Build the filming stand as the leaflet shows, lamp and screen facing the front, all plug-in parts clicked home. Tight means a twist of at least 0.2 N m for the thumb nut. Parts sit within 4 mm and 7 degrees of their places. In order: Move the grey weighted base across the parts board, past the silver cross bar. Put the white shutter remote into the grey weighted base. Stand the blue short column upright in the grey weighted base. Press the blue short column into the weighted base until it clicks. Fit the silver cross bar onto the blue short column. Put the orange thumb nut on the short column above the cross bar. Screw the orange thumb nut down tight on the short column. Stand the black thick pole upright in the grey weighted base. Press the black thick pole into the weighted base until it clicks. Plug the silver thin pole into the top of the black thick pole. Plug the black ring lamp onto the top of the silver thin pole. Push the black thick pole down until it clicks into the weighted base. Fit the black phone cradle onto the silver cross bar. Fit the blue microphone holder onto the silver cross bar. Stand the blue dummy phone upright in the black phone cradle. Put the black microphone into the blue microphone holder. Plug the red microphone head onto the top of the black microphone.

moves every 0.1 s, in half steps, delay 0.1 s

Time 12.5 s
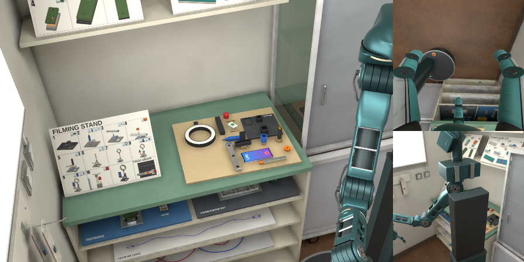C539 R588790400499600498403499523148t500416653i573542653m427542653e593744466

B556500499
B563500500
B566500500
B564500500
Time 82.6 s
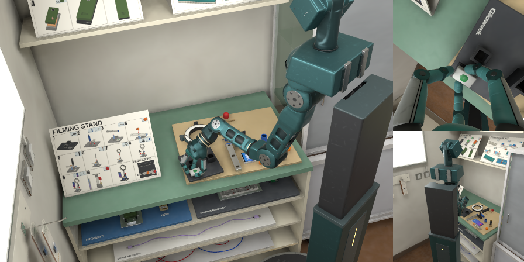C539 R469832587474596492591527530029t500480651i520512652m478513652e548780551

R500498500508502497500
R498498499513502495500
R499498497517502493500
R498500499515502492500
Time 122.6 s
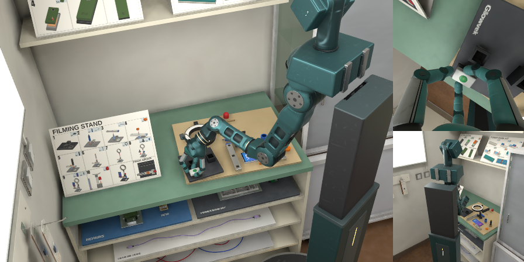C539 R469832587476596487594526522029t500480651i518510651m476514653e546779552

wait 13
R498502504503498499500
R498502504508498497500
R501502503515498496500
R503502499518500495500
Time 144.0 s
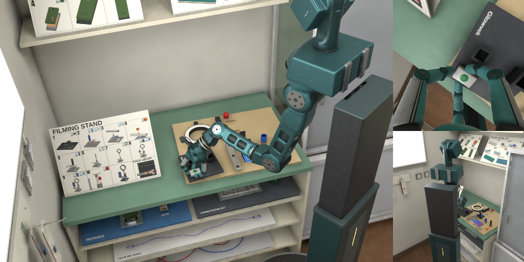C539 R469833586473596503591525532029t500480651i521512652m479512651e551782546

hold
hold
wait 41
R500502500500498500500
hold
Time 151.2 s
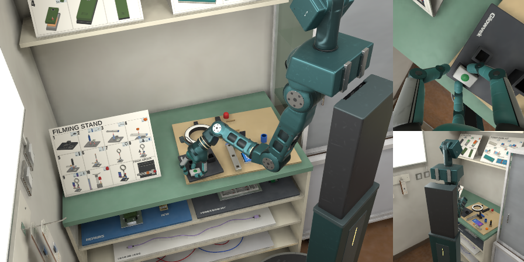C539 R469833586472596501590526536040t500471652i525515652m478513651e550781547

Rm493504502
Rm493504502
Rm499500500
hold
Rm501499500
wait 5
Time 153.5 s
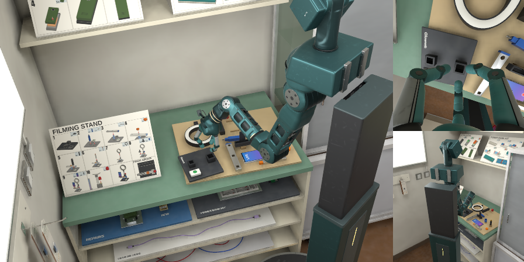C539 R490818612489599504599511501033t500474652i521512651m480512651e550779557

R562478582498532486500
R562480582498532486500i502501501m498501501
R559480583498530486500
R557480579498528486500
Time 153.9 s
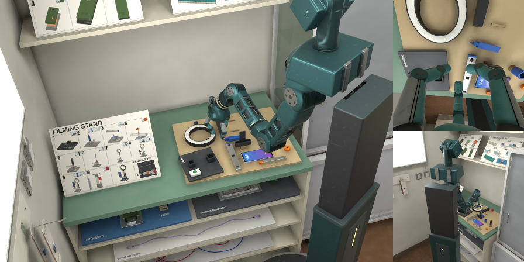C539 R502814629499600504598501479037t500473653i523513652m477513652e549775567

R553482573497526487500
R542486554498522490500
R529488537499514493500
R514494516500508496500
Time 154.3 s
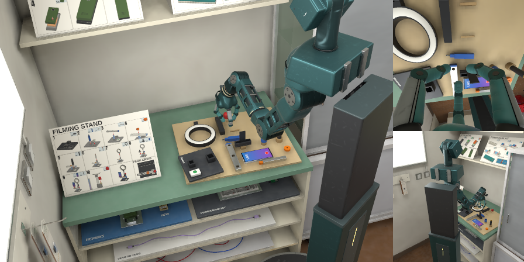C539 R513810644508600501592493461037t500473653i524514652m477514652e549769578

hold
hold
R498500499
hold
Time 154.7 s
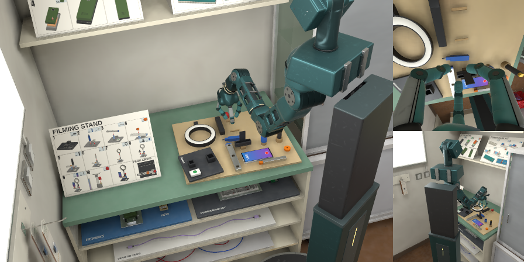C539 R515809646510599500590491458037t500473653i524514652m477514652e549768579

R500510500e501510498
R500524500e501526498
R500542500e501542498
R500552500e501548498
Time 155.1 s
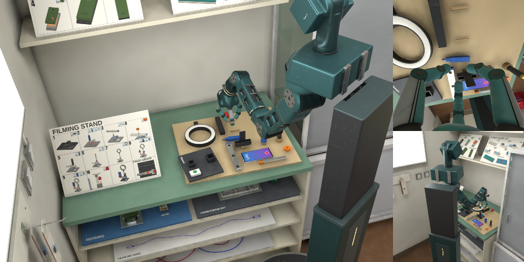C539 R515813646510599500590491458037t500473653i524514652m477514652e549770579

R500556500e502548496
R500550500e501546498
R500544500e501546498
R500540500e500546500
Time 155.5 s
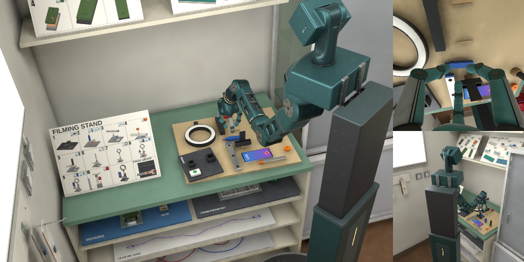C539 R515824646510599500590491458037t500473653i524514652m477514652e549779579

R500534500e499544502
Re499528502
hold
hold
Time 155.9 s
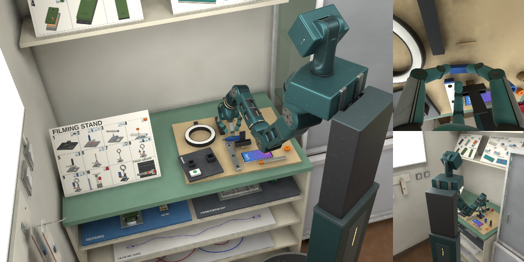C539 R515829646510599500590491458037t500473653i524514652m477514652e549788579

hold
hold
R498504499
R499504497502500501500
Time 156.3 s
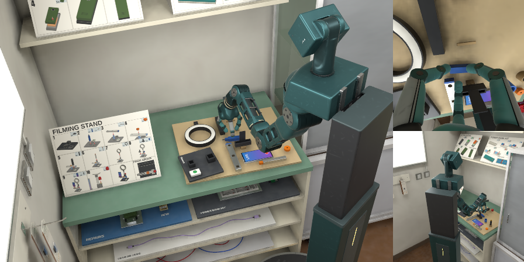C539 R515829646510599500590491458037t500473653i524514652m477514652e549788579

hold
hold
R501500498501500498500
hold
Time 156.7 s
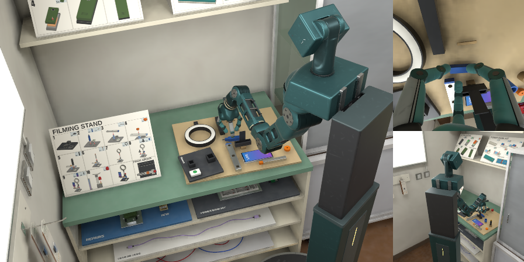C539 R515829646510599501590491458037t500473653i524514652m477514652e549788578

hold
hold
hold
R500506500
R500514500
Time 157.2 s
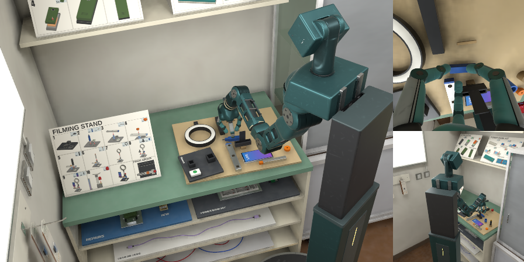C539 R515830645511599501590491458037t500473653i524514652m477514652e549788578

R502524501
R502530501499498502500
R502530501
R500524500
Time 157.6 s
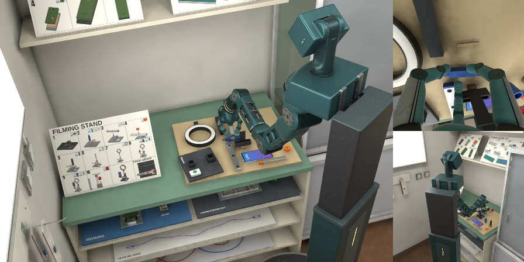C539 R516835646510599501591491459037t500473653i524514652m477514652e549789578

R500518500
R500512500
hold
hold
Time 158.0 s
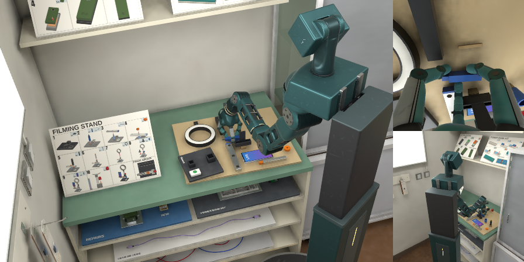C539 R515838646510600501591491459037t500474652i524514652m477514652e549789577

R501502498t500503500i498499500m502499500
Rt500505500i496498500m504498500
Ri496497500m504498500
Rt500505500i496497500m504498500
R500502500i496498500m504498500
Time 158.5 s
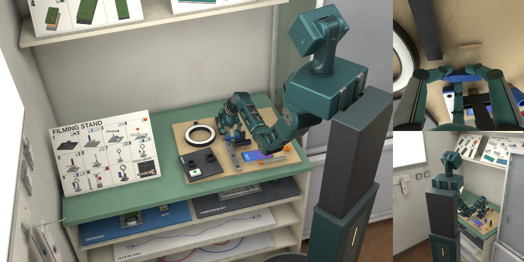C539 R515838646510600501591492459030t500477652i521512653m479512652e550789577

Rt500504499i495497498m506497498
Rt500509496i488493494m512493494
Rt500514493i483490490m518490490
Rt500512494m517490491
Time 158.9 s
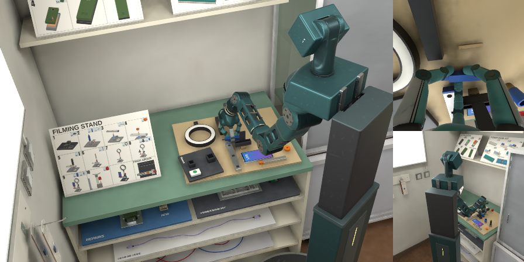C539 R515838646510600501591491459023t500481652i516509652m482511652e550789577

Ri488493493
hold
hold
R500494500m518490490
R500486500
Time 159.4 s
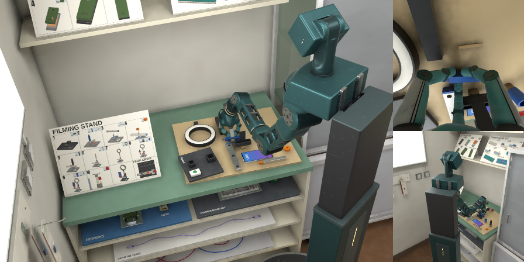C539 R516838646510599501591491459018t500485650i513507650m481511652e549789577

R497478501500498496500
R496474500500492491500
R491476500500486482500
R491480500501480476500
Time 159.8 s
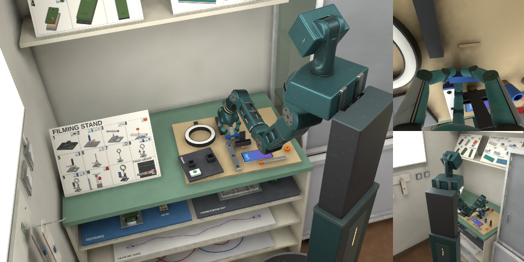C539 R515834646513599501591489461018t500485650i513507650m481511652e548788578

R487482498501476471500
R487482498499476470500
R487480498500476469500
R488478496500474469500
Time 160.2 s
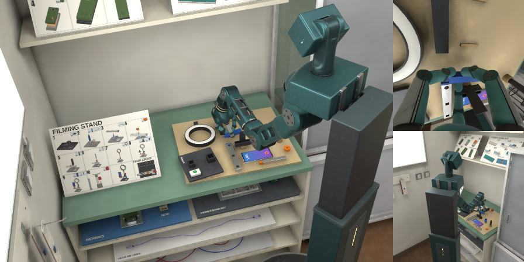C539 R514830645531595505592471475018t500485650i513507650m481511652e542784581

R489478495497474470500
R490478493497476470500
R490478493498476468500
R488478492500476469500
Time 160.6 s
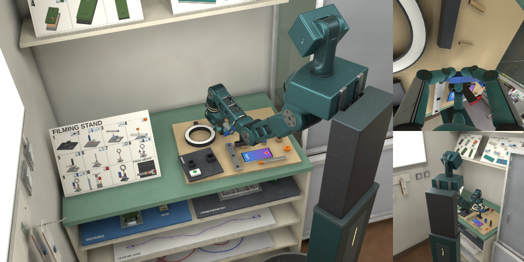C539 R512826645549586511587451491018t500485650i513507650m481511652e534780582

R489478490497476470500
R492478489497476470500
R494480490498476468500
R495482491498474468500
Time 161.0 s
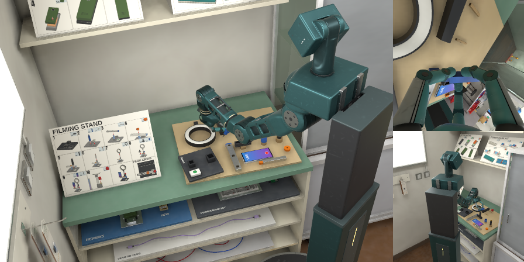C539 R511821643564574520574433506018t500485650i513507650m481511652e527776582

R495482491497474470500
R495482491497476470500
R495482493498476468500
R496482494498476468500
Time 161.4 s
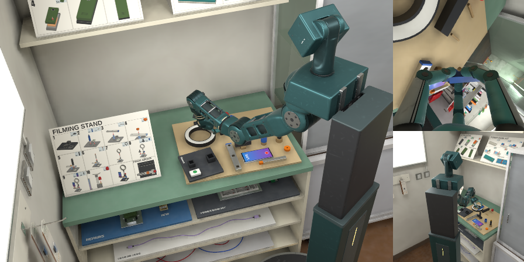C539 R510817642574559532556419519018t500485650i513507650m481511652e522774579

R496484496499476470500
R496484496499476470500
R495484497498474468500
R496482500498474468500
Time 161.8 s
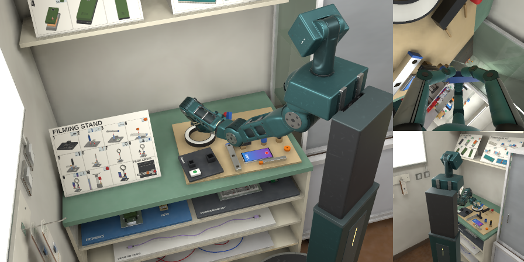C539 R509813641579542545532410528018t500485650i513507650m481511652e518774576

R494482499499474470500
R494482499499476470500
R493482501500476469500
R492482503498476468500
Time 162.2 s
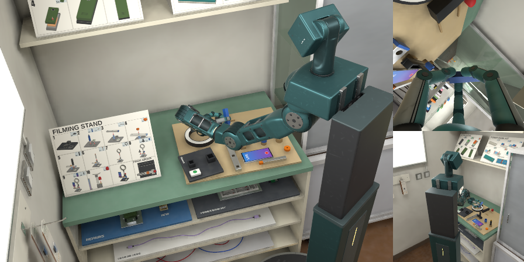C539 R508809642577525559507406532018t500485650i513507650m481511652e517775572

R490482502498474468500
R489482504497474470500
R487480503497476470500
R488480501498478468500
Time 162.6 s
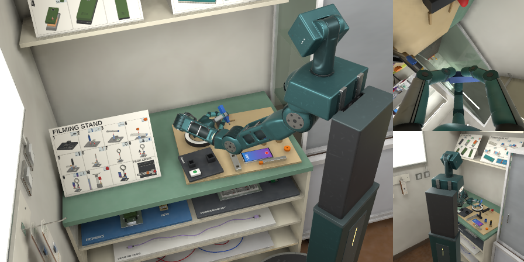C539 R506804643568510572480407532018t500485650i513507650m481511652e516777568

R487480500499478466500
R486482497498478468500
R486482497498478468500
R487482496496478467500
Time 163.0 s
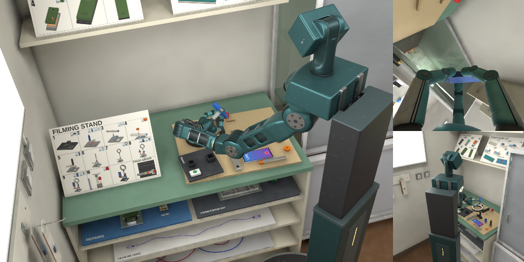C539 R503800643557497582454416528018t500485650i513507650m481511652e517780565

R484484492497480465500
R484484488497482465500
R485488486498484463500
R484488483496484462500
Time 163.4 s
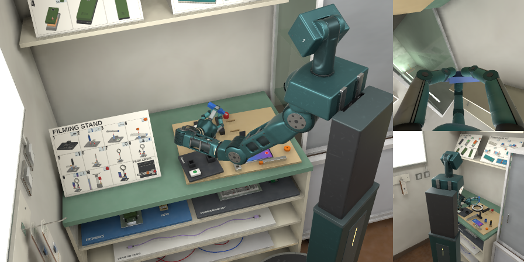C539 R499796642542487590432430522018t500485650i513507650m481511652e519783560

R485492481496484462500
R484492479495486464500
R484496474496488462500
R485498472496488462500
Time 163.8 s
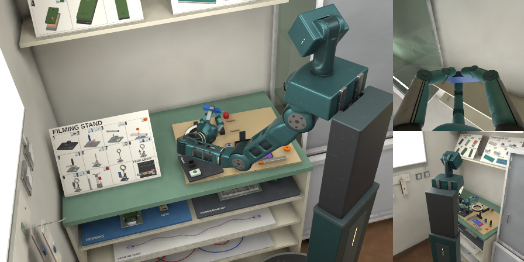C539 R495794638527481594414451515018t500485650i513507650m481511652e522787556

R484504470496488462500
R484504470496488462500
R482508469496488462500
R485510468496490462500
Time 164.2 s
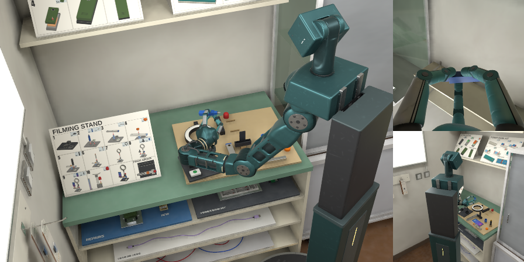C539 R491794632513478597403476508018t500485650i513507650m481511652e526791551

R484512465496490462500
R484514465496490462500
R482518464496488462500
R481518466496488462500
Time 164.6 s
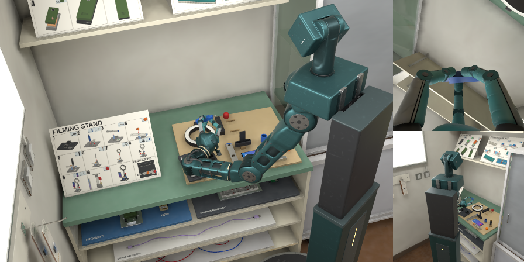C539 R488797625500479598400503501018t500485650i513507650m481511652e530794546

R482520464494488462500
R481522466496490462500
R479524465496490462500
R480524468496488462500
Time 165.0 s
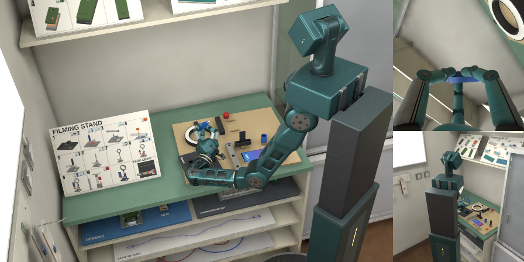C539 R483801618487484598405530493018t500485650i513507650m481511652e534797542

R480524468496488462500
R480526468496488462500
R478526467496488462500
R478526469496488462500
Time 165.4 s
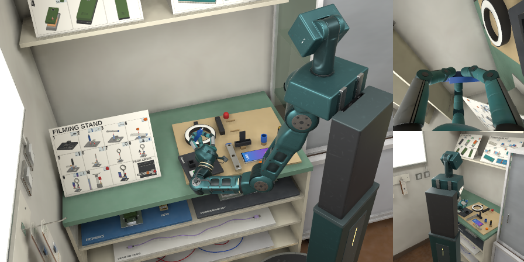C539 R479807611476492597417554484018t500485650i513507650m481511652e539799538

R478524469498488463500
R479524470499488462500
R479524470499488462500
R480524472500488464500
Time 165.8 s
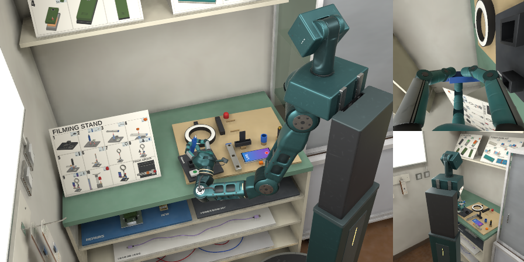C539 R474812605468501595436573477018t500485650i513507650m481511652e542801536

R483524476501490471500
R487522480500494478500
R493518488500496487500
R497512496
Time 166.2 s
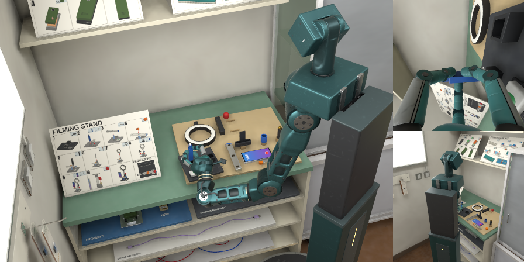C539 R471817599463509592455585474018t500485650i513507650m481511652e544801534

R500506500499498497500
hold
R500500500500500500500
hold
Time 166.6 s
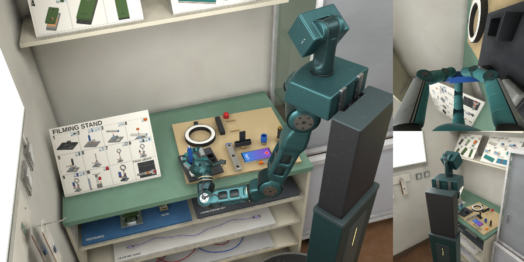C539 R470819599462510592458587473018t500485650i513507650m481511652e545801534

hold
hold
R502500501
R503500504498498499500
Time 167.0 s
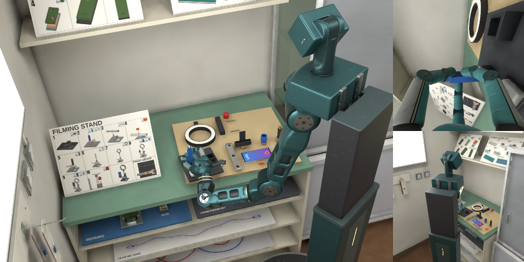C539 R470819599462510592458587473018t500485650i513507650m481511652e544801534

R503502504497494496500
R504502504497492496500
R504502504497494496500
R503500504499496497500
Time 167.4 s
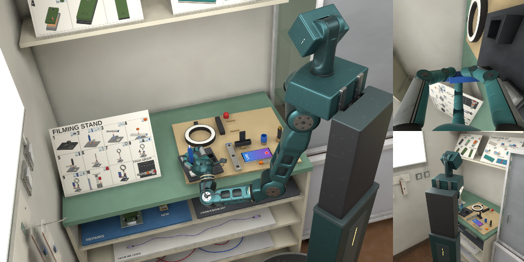C539 R471819600459512590461587470018t500485650i513507650m481511652e547802534

hold
R500500500500498500500
hold
hold
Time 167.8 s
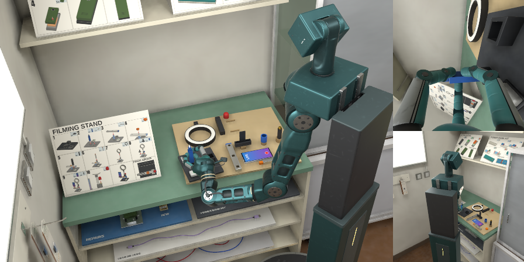C539 R471819600457513589462587469018t500485650i513507650m481511652e549802534

hold
R500502500
R500506500
R500508500
R500510500500498500500
R500508500
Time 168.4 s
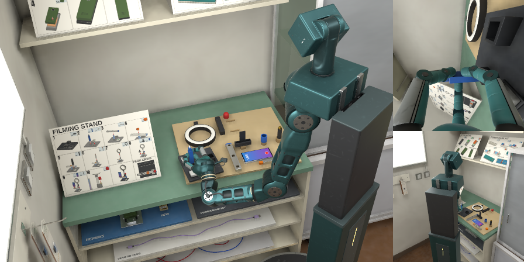C539 R471820600457513589462587469018t500485650i513507650m481511652e549802534

R500508500
hold
R500506500498500499500i489493493
Rt500508496m519489490
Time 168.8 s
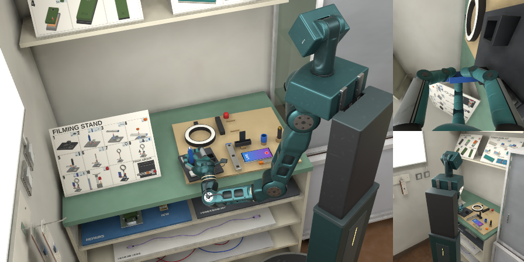C539 R471822600456513589462587469017t500485650i512507649m481511652e548802534

hold
hold
R503502499
R502506501
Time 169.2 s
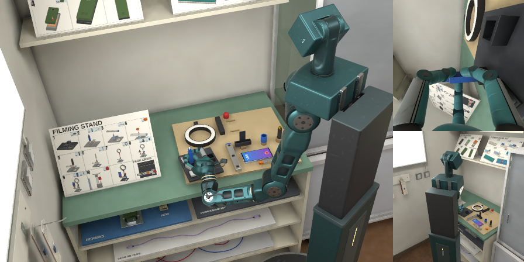C539 R471822600456513589462587468017t500485650i512507649m481511652e549802534

R500512500
R500514500
R501512498t500503498i494497496m513492493
R500510500t500494501i504503501m503498498
